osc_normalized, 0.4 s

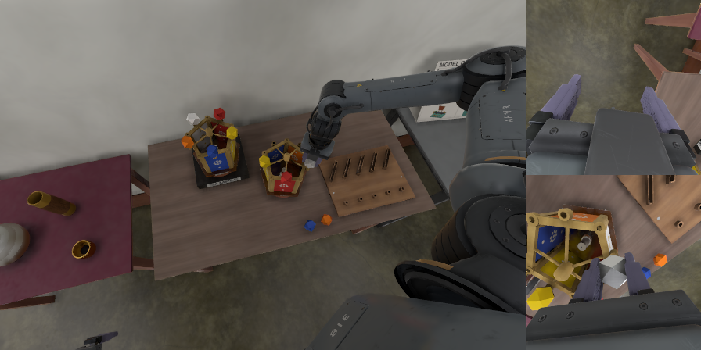R 358 -425 227, 0 0 -100, -91 -41 0, 35. L 341 399 195, 1 0 -100, 82 -58 0, 94. Base. Camera 203 -41 956, 29 -28 -92, -69 -72 0

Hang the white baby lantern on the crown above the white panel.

[-0.001, 0.003, -0.079, 0.000, 0.000, 0.000, 0.31, 0.000, 0.000, 0.000, 0.000, 0.000, 0.000, -1.00, 0.000, 0.000, 0.000]
